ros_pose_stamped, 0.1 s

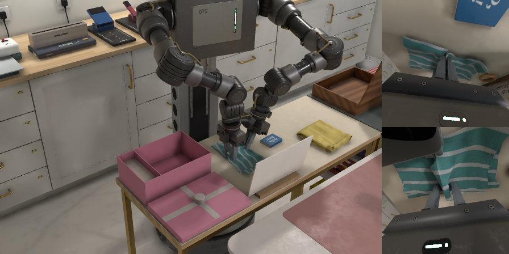R 460 -83 17, -1 3 -100, 96 26 0, 29. L 439 -5 23, 9 -38 -92, 97 25 0, 3. Base. Camera 1747 -742 1053, -79 30 -54, 37 93 -1
right_pose: {position: {x: 0.4605, y: -0.0830, z: 0.0165}, orientation: {x: -0.607, y: -0.795, z: -0.008, w: 0.010}}
right_gripper: {position: 0.0286}
left_pose: {position: {x: 0.4393, y: -0.0054, z: 0.0228}, orientation: {x: 0.598, y: 0.776, z: -0.123, w: 0.156}}
left_gripper: {position: 0.0029}
base: {forward: 0.0000, left: 0.0000, turn_left: 0.000}

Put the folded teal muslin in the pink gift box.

right_pose: {position: {x: 0.4606, y: -0.0830, z: 0.0144}, orientation: {x: -0.607, y: -0.795, z: -0.008, w: 0.011}}
left_pose: {position: {x: 0.4389, y: -0.0046, z: 0.0203}, orientation: {x: 0.599, y: 0.777, z: -0.122, w: 0.154}}
left_gripper: {position: 0.0046}
